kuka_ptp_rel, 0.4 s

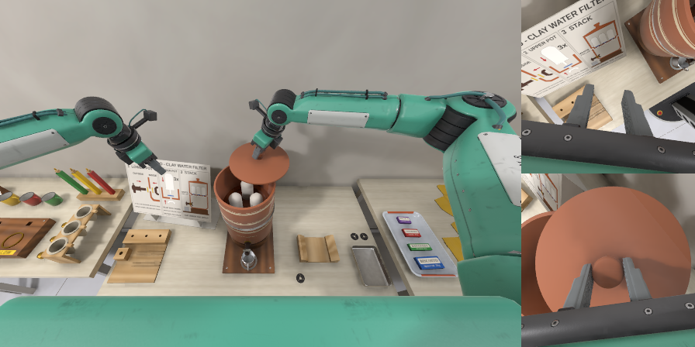R joints 96 25 -97 99 87 -64 20, 615 6 486, 21 30 -93, 82 -57 0, 37. L joints 104 70 -102 119 90 -76 4, 530 337 497, 20 -12 -97, -69 -72 -5, 36. Torso joints 838. Base. Head 0 48. Camera 136 1 907, 67 0 -75, 0 -100 0

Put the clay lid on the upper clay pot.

R: PTP_REL {A1 0.11, A2 -1.13, A3 -0.07, A4 3.35, A5 -1.92, A6 -0.20, A7 4.94}
R: GRIP(0.4)
